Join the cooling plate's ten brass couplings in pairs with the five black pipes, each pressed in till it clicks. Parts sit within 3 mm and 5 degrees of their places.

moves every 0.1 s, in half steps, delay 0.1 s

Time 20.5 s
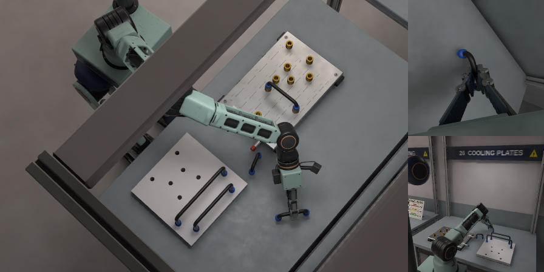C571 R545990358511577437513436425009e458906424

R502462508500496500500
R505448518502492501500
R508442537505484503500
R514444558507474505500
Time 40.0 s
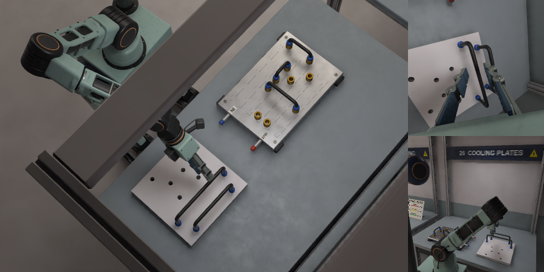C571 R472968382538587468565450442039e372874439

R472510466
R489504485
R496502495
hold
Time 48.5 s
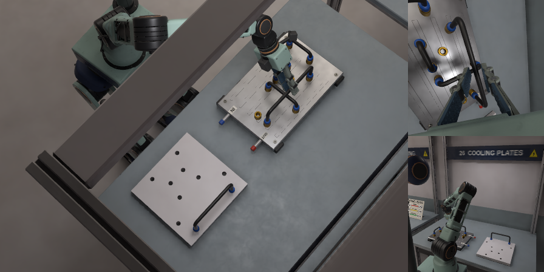C571 R544967456538586466564449442027e446864452

R466452479
R458458452502500501504e436478495
R454468430
R451478418502500501500
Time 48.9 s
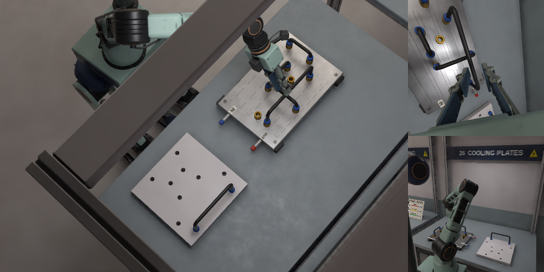C571 R535957447538587467564450442031e432859451

R449486415
R446490412502500501504
R445496414
R444502416500500500505
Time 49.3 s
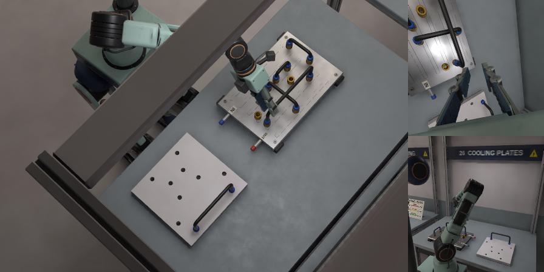C571 R524955428537587468564451441035e418858448

R444504416499500497500
R442506415
R441506416498500499500
R440508418497500498503
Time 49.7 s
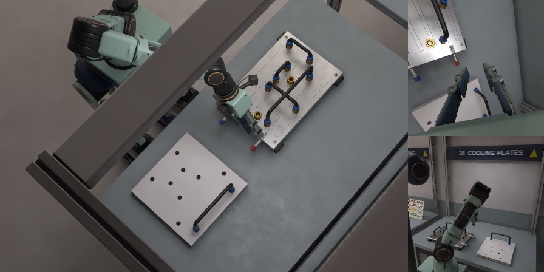C571 R511956410539587468564450442037e405860444

R439510419
R438514421497500498500
R438518421497500498500
R438520424495500497500
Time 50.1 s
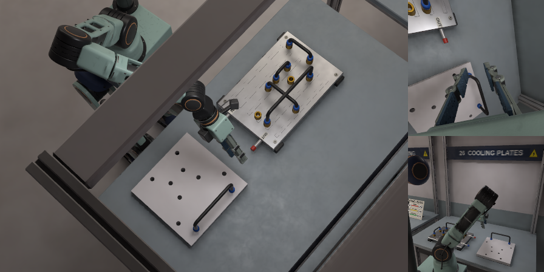C571 R498959392540585467563448443040e392865440

R438524424495502497500
R439530427495502497500
R441534431
R445536438494502498500
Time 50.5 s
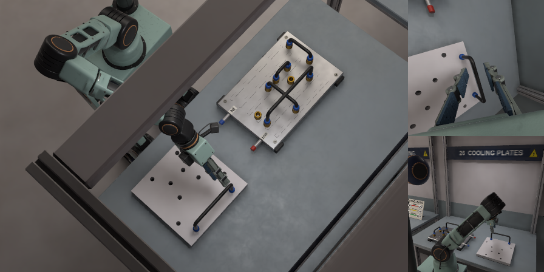C571 R484966376542583464562445444040e382872436

R458530455
R473520472
R489510485498500499500
R496502495
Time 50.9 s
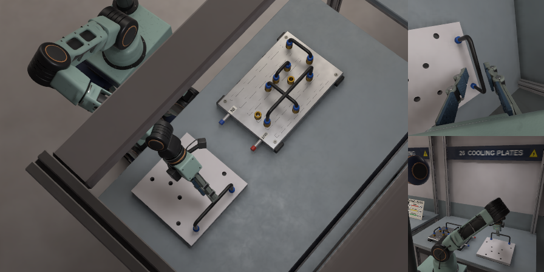C571 R478970369543582462561443445040e379875434

hold
hold
R505510493499500502496
R510520485499500502490
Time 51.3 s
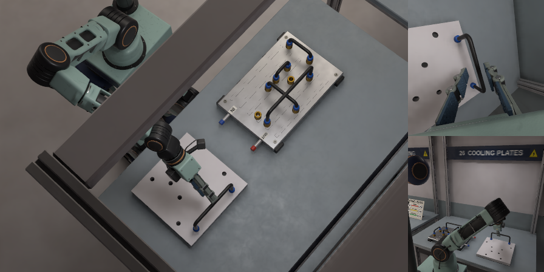C571 R478971369543582462561443445038e379875433

R516530480
R517536478500502500500e519526469
R515530481e515522474
R511520488e513512485
